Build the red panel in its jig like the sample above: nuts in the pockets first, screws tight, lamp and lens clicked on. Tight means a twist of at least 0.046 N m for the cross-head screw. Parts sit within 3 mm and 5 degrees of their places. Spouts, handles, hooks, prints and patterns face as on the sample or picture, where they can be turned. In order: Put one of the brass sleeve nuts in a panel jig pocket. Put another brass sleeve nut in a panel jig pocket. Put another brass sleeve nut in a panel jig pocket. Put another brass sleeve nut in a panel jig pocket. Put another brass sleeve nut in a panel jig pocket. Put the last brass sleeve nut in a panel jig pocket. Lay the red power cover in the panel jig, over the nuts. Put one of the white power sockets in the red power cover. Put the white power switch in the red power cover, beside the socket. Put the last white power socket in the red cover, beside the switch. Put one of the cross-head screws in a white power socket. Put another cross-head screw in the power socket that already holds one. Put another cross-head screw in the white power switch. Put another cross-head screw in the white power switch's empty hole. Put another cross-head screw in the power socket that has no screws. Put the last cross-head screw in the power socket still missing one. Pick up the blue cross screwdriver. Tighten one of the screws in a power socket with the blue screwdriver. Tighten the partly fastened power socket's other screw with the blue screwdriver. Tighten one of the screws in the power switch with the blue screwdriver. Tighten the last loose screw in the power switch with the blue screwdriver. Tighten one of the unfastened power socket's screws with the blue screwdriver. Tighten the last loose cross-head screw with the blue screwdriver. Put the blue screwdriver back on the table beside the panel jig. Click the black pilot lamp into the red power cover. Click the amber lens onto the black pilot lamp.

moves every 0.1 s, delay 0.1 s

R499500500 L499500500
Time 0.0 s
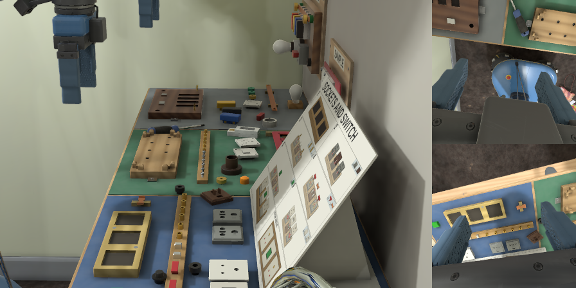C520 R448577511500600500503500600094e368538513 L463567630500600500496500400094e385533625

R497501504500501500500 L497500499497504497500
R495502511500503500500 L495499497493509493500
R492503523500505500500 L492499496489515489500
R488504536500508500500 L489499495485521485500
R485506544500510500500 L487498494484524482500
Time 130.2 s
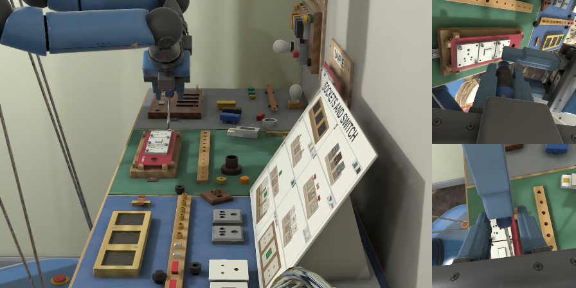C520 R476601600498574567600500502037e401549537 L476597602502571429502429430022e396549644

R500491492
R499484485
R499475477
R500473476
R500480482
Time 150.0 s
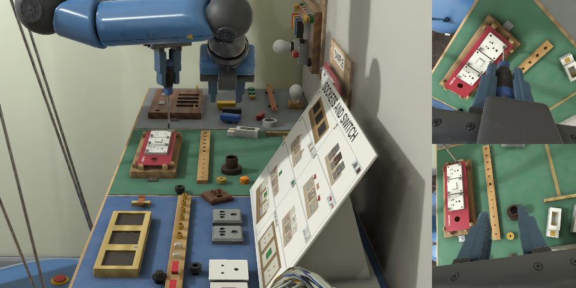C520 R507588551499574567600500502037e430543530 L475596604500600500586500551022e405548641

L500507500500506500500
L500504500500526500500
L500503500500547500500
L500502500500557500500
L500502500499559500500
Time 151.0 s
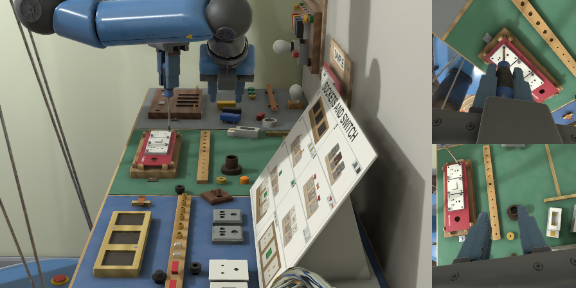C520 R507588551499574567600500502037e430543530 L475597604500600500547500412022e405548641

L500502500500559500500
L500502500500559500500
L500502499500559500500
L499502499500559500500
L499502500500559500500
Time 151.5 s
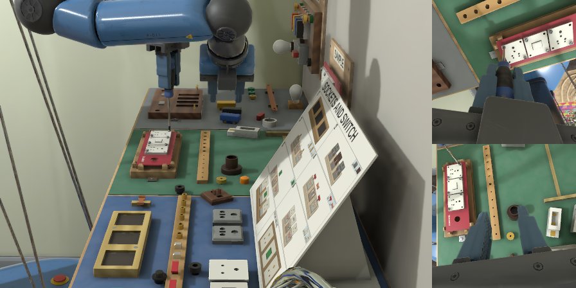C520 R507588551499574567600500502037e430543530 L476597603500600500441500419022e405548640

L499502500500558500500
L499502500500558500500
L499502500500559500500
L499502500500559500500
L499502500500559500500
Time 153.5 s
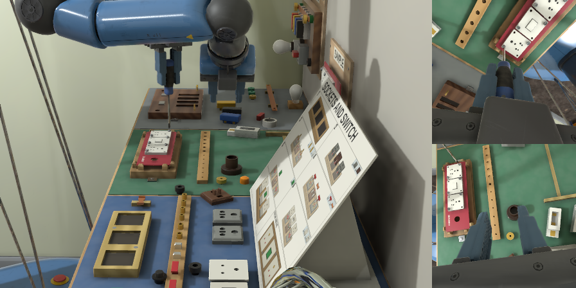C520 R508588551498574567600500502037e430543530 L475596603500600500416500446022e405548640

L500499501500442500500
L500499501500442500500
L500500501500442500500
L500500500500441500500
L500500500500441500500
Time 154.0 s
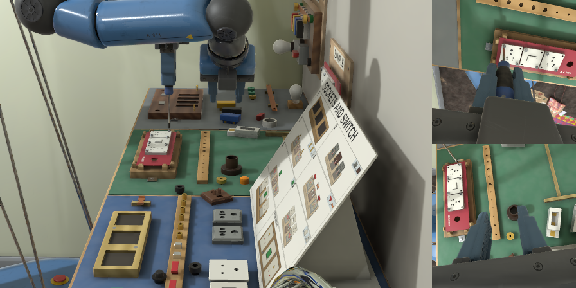C520 R507588551499574567600500502037e430543530 L476596604500600500512500401022e406548640

L500500501500442500500
L500500501500442500500
L499500500500442500500
L499500500500442500500
L499500500500442499500
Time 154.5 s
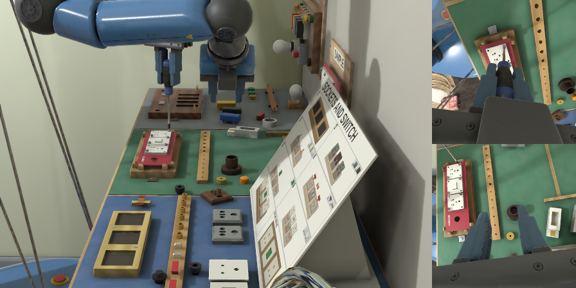C520 R507588551499574567600500502037e430543530 L475596604499600500594501467022e406548640

L499500500500441499500
L499500500500445500500
L500499500500466500500
L500499500
hold
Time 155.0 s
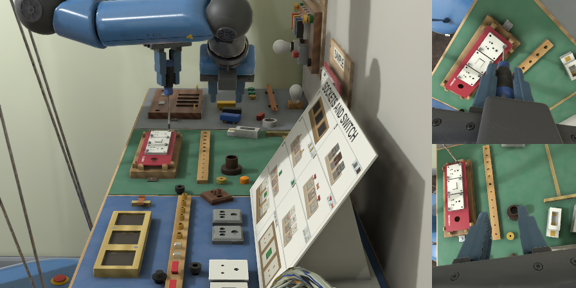C520 R507588551499574567600500502037e430543530 L475596604500600500586500550022e405548641

L500500500500500500500
hold
L500500500
L500503500500501500500
L500506500500505500500
L500504500500519500500
L500502500500532500500
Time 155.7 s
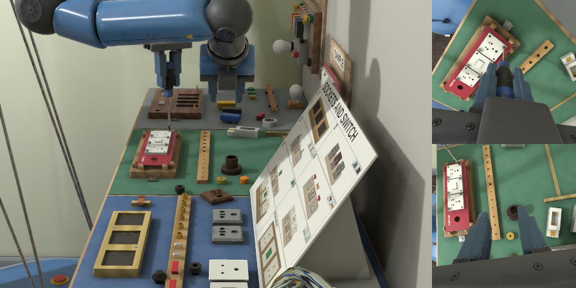C520 R507588551499574567600500502037e430543530 L475597604500600500588500548022e405548641

L500502500500529500500
L500502500500519500500
L500502500499514500500
L500502501499513500500
L500502500500513500500
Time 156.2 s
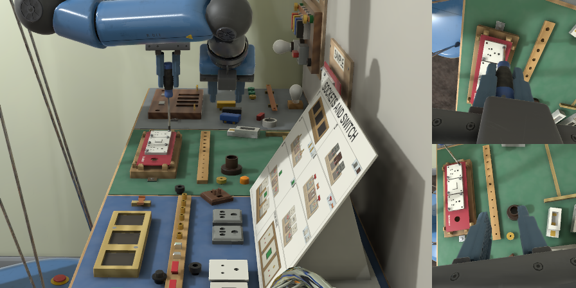C520 R507588551499574567600500502037e430543530 L475597604500600500600500506022e405548641

L500502500500513500500
L500502500500513500500
L500502500500512500500
L500502500500512500500
L500502500500513500500
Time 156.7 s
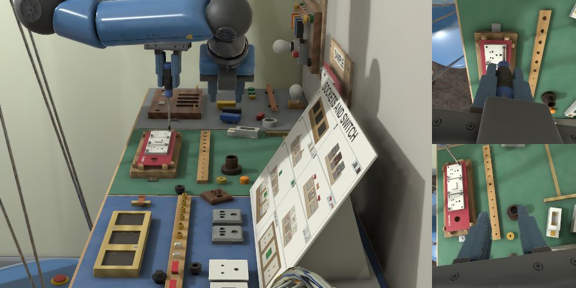C520 R507588551499574567600500502037e430543530 L475597604500600500599500483022e405548640

L500502500500513500500
L500502500500515500500
L500502500500524500500
L500502500500531500500
L500502500500526500500
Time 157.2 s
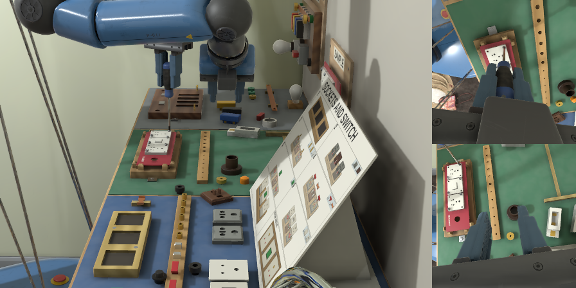C520 R507588551499574567600500502037e430543530 L476597604500600500588501453022e406548640

L500502500500518500500
L499502500499514500500
L499502500499513499500
L500502500500513500500
L500502500500514500500
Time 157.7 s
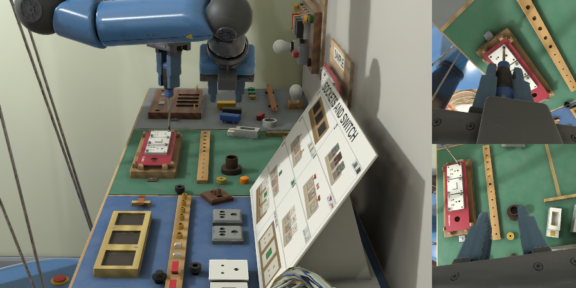C520 R507588551499574567600500502037e430543530 L476597604500600500566500425022e405548641

L500502500500523500500
L500502500500533500500
L500502500500537500500
L500502500500538500500
L500503500500538500500
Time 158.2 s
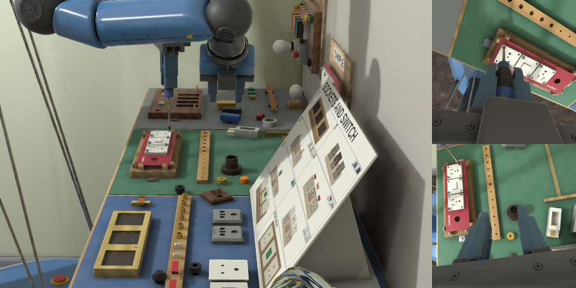C520 R507588551499574567600500502037e430543530 L476597604500600500524500403022e406548640

L499503500500536500500
L499503500500528499500
L499503500500519500500
L500503500500514500500
L500503500500513500500
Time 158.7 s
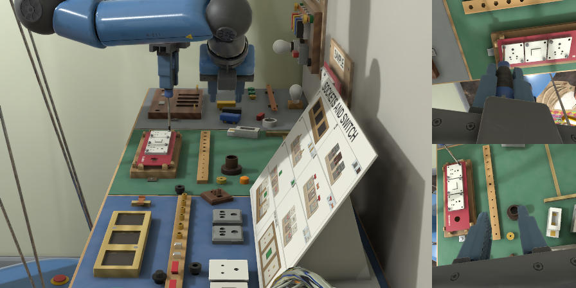C520 R507588551499574567600500502037e430543530 L476597603500600500468500405022e406548640

L500503500500513500500
L500503500500514500500
L499503500499523500500
L499503500499531500500
L499503500500527500500
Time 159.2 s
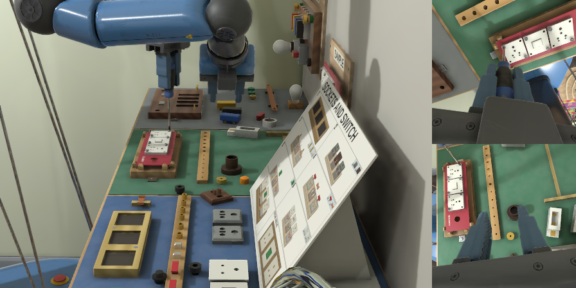C520 R507588551499574567600500502037e430543530 L476597603500600500441500419022e406548640

L499503500500518500500
L500503500500514500500
L500503500500513500500
L500503500499513500500
L499503500499515500500
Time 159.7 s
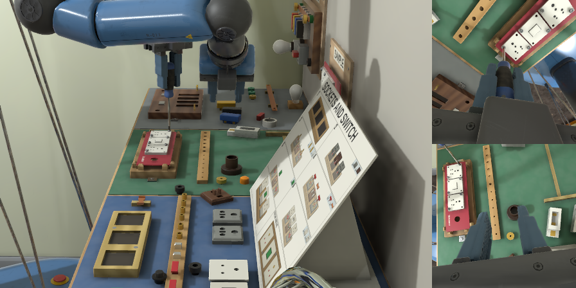C520 R507588551499574567600500502037e430543530 L475597603500600501416500445022e406548640

L499503500500524500500
L499503500500531500500
L499503500499527500500
L499503500499518500500
L500503500500514500500
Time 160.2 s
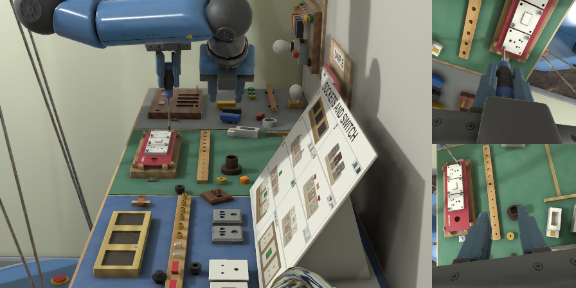C520 R507588551499574567600500502037e430543530 L475597603500600500401500485022e405548640

L500503500500513500500
L499503500499513500500
L499503500499515500500
L499503500500524500500
L499503500500533500500
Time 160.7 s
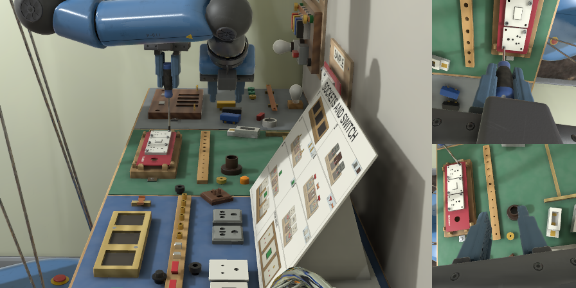C520 R507588551499574567600500502037e430543530 L475597603500600500401500510022e405548640

L499503501499537500500
L499503501499536500500
L500503500500528500500
L500503500500519500500
L500503500500514500500
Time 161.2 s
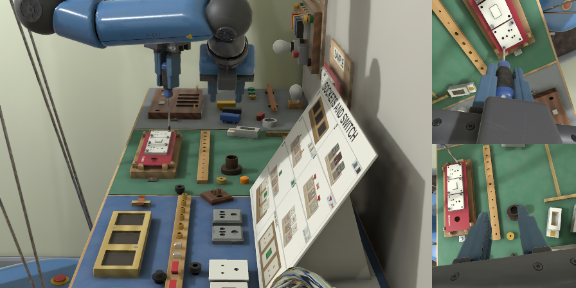C520 R507588551499574567600500502037e430543530 L475597603500600500424500565022e405548640

L499503500500513500500
L499503500500513500500
L500503500499515500500
L500503501499524500500
L500503501500531500500
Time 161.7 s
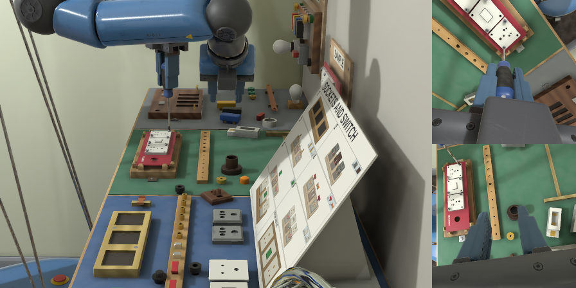C520 R507588551499574567600500502037e430543530 L475597603500600500443500582022e405548640

L499503500500521500500
L500503500500508500500
hold
hold
L499497500500476500500
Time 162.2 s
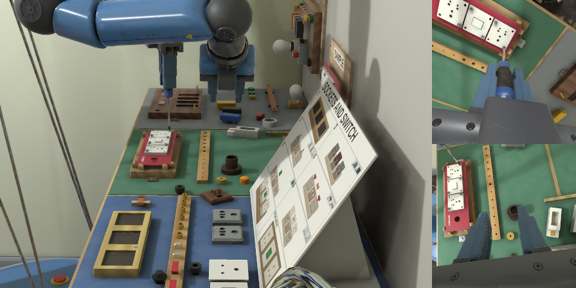C520 R507588551499574567600500502037e430543530 L475597603500600500469500595022e405548640

L500492500500451500500
L500492499500442500500
L500497499500442500500
L500500500500442500500
L501500500500442500500
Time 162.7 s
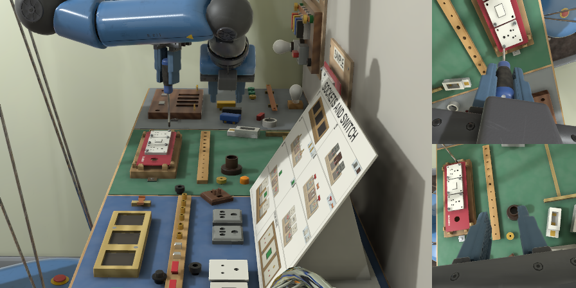C520 R508588551498574567600500502037e430543530 L475595603500600500410500543022e405548640

L501500500500442500500
L500500500500441500500
L500500500500441500500
L500500500500442500500
L500500501500442500500
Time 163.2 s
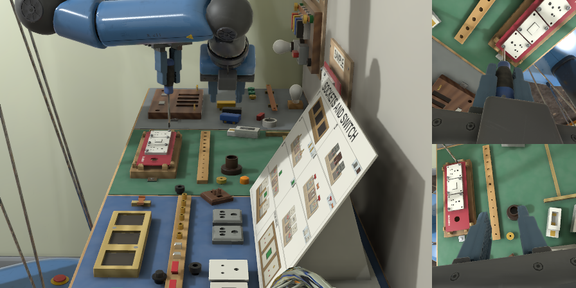C520 R508588551498574567600500502037e430543530 L475595603500600500422500437022e406548640

L500500501500442500500
L500501501500442500500
L500501501500441500500
L500500501500441500500
L500500500500442500500
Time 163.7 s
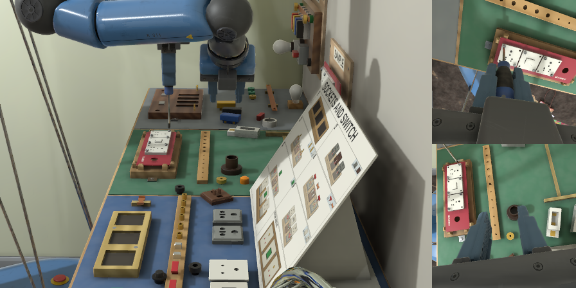C520 R507588551499574567600500502037e430543530 L476596604500600500523500403022e406548640

L500500500500442500500
L499500500500442500500
L499500500500442500500
L499500500500442499500
L499500500500441499500
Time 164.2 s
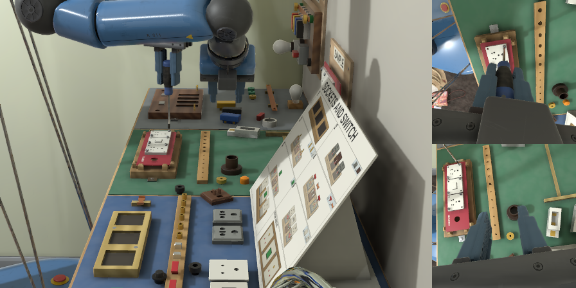C520 R507588551499574567600500502037e430543530 L475596604499600500598501478022e405548640

L499500500500445500500
L500500500500466500500
hold
hold
L500499500500500500500
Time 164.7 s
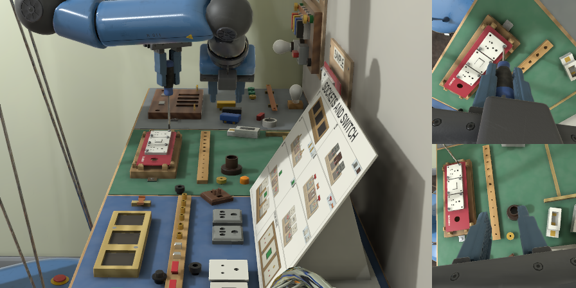C520 R507588551499574567600500502037e430543530 L475596604500600500586500551022e405548641

hold
L500500500
L500503500500501500500
L499506501500504500500
L499505501500517500500
L500503500500531500500
L500503500500537500500
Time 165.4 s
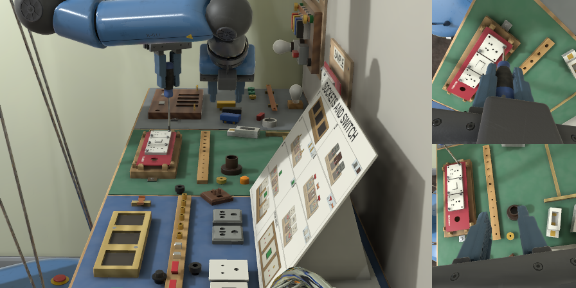C520 R507588551499574567600500502037e430543530 L475597604500600500592500540022e405548641

L500503500500538500500
L500503500500538500500
L500503500500537500500
L500503500500528500500
L500503500500519501500
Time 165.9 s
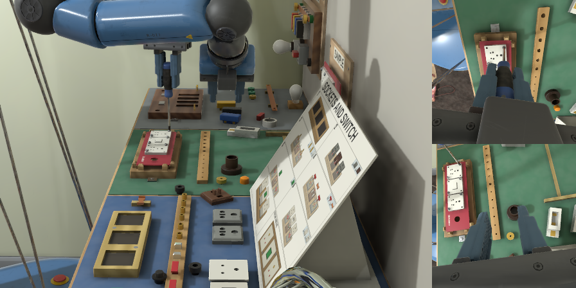C520 R507588551499574567600500502037e430543530 L475597604500600500596500473022e405548641

L500500500500497500500
hold
hold
hold
hold
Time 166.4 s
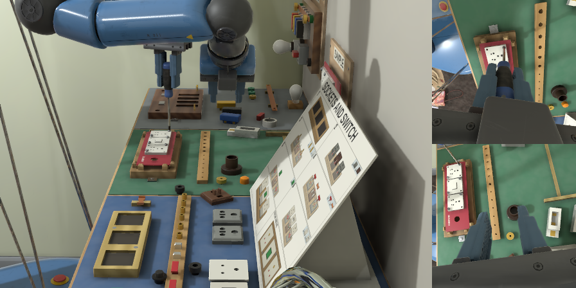C520 R508588551498574567600500502037e430543530 L475597604500600500595500469022e405548641

L500500500500492500500
L500500500500485500500
L500497500500490500500
L500493500500496500500
L497492498500497500500
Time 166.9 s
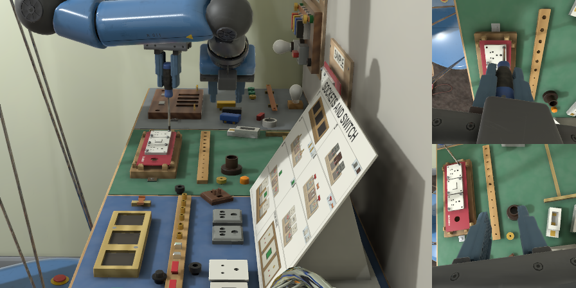C520 R508588551499574567600500502037e430543530 L475597604500600500599500483022e405548641

L494496495500495500500
L490500491500493500500
L487500487500493500500
L485500486500494500500
L485500486499494500500
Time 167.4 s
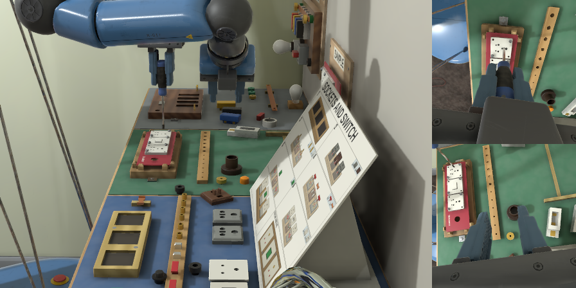C520 R507588551499574567600500502037e430543530 L471595600500600500600500493022e404548641

L488500490499493500500
L493499493500493500500
L497499496500494500500
L499500499500494500500
L500504500
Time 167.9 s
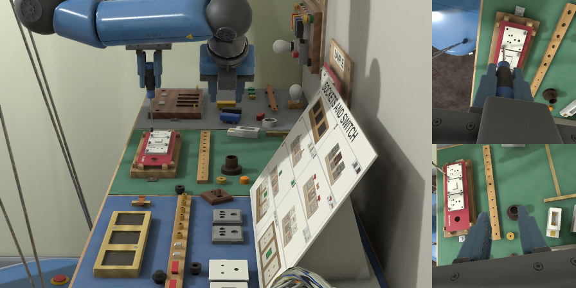C520 R507588551499574567600500502037e430543530 L466595595501600500600499506022e402548641

L500507500500501500500
L500505500500513500500
L500503501500525500500
L500503500500530500500
L500502500500532500500
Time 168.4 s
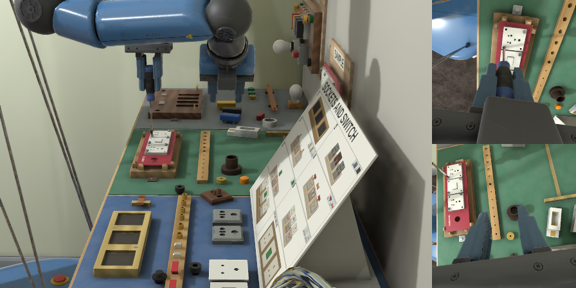C520 R507588551499574567600500502037e430543530 L466597595500600500599500489022e402548641

L500502500500543500500
L501502500500553500500
L501502500500558500500
L500502500500559500500
L500502499500559500500
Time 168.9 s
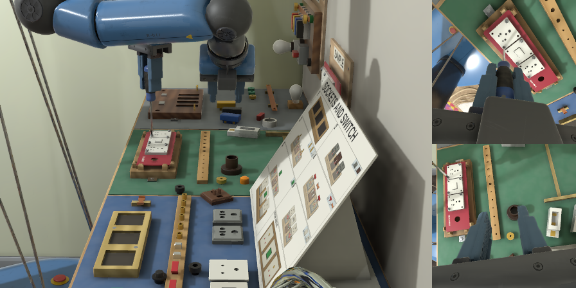C520 R507588551499574567600500502037e430543530 L467597595500600500556500417022e402548641

L500502499500559500500
L500502500500559500500
L500502500500559500500
L499502500500559500500
L499502500500559500500
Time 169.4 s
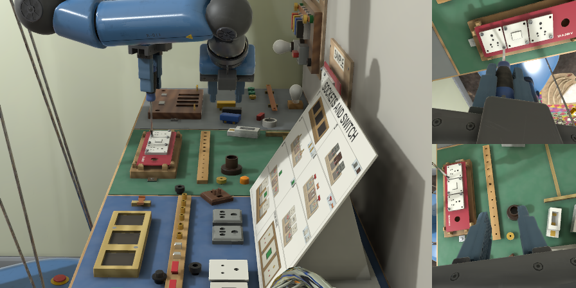C520 R507588551499574567600500502037e430543530 L467597594500600500450500413022e403548641

L499502500500559500500
L499502500500559500500
L499502500500559500500
L499502500500559500500
L499502500500559500500
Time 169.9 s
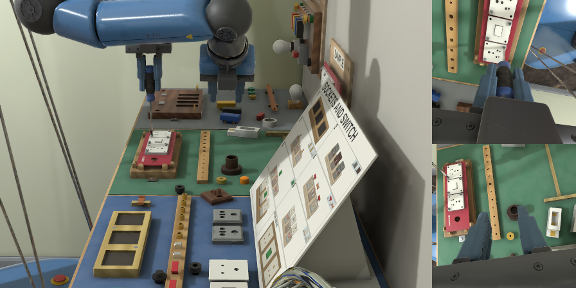C520 R507588551499574567600500502037e430543530 L466597594500600500400500507022e402548641

L499502501500559500500
L499502501500559500500
L499502501500554500500
L500501501500533500500
L500500500500507501500
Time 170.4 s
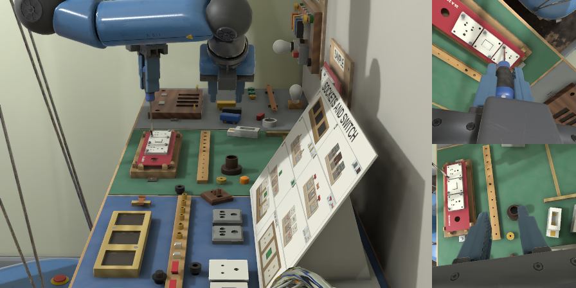C520 R507588551499574567600500502037e430543530 L466597594500600500460500592022e402548641

L500496500500477501500
L500493500500454500500
L500494500500445500500
L500498499500443500500
L500500499500442500500
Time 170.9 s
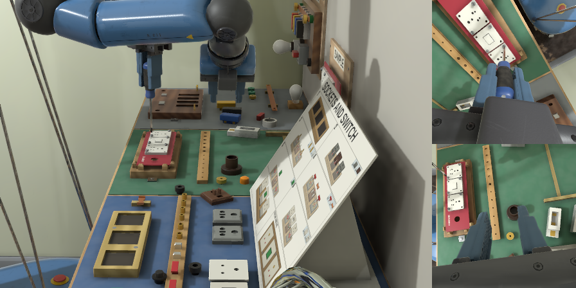C520 R508588551498574567600500502037e430543530 L466595594500600500422500562022e402548641

L500500500500442500500
L501500500500442500500
L501500500500442500500
L500500500500442500500
L500500501500441500500
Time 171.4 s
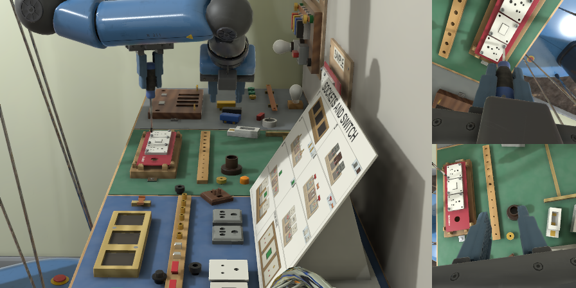C520 R508588551499574567600500502037e430543530 L466595594500600500410500457022e403548641

L500500501500441500500
L500500501500442500500
L500500500500442500500
L500500500499442500500
L500499501499442500500
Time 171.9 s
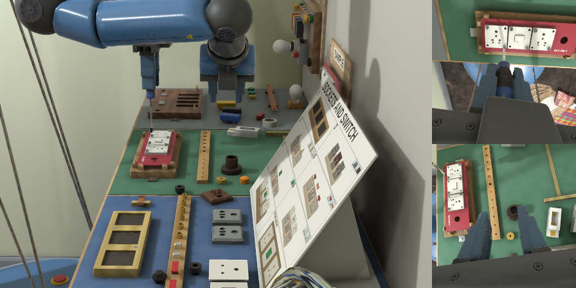C520 R507588551499574567600500502037e430543530 L466596594500600500500500400022e403548641

L500499501500441500500
L500500500500441500500
L499500500500442500500
L499500501500442500500
L499500500500442500500
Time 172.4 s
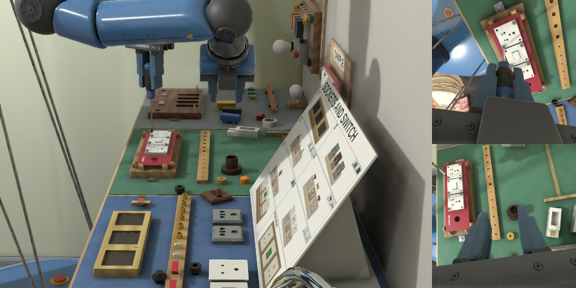C520 R507588551499574567600500502037e430543530 L466596595500600500590500456022e402548641

L499500500500442500500
L499500500500445500500
L500500500500466500500
L500500500500489500500
L500499500
